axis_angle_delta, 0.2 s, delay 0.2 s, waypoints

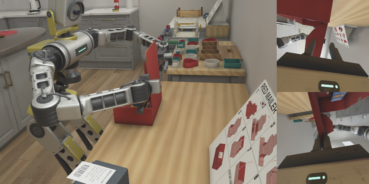R 453 -107 176, -3 98 -21, -100 -5 -9, 8. L 448 122 150, 6 -96 -26, 100 4 8, 47. Base. Camera 678 -1076 570, -25 88 -40, 97 25 -5

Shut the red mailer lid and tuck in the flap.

right position: 0.0 -0.1 0.0; rotation: -0.70 -0.32 0.64 0.4; gripper: 0.0
left position: 0.6 -0.3 11.2; rotation: 0.98 0.17 0.04 26.8; gripper: 0.7
base: 0.0 0.0 0.0
